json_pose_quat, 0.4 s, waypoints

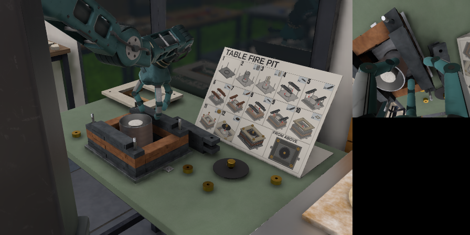R 517 -239 121, 0 6 -100, -33 -94 -6, 63, tips 0 -39 152, 35 20 153, -35 20 153. Base. Camera -540 -225 603, 90 -7 -44, -9 -100 -2
{"arm": {"position": [0.517, -0.239, 0.121], "rotation": [0.030, -0.985, 0.169, 0.008], "gripper": 0.063, "thumb": [0.000, -0.039, 0.152], "index": [0.035, 0.020, 0.153], "middle": [-0.035, 0.020, 0.153]}, "base": [0.000, 0.000, 0.000]}

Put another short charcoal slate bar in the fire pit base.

{"arm": {"position": [0.571, -0.230, 0.170], "rotation": [-0.037, -0.994, -0.049, -0.095], "gripper": 0.072, "thumb": [0.000, -0.044, 0.153], "index": [0.038, 0.022, 0.153], "middle": [-0.038, 0.022, 0.153]}}
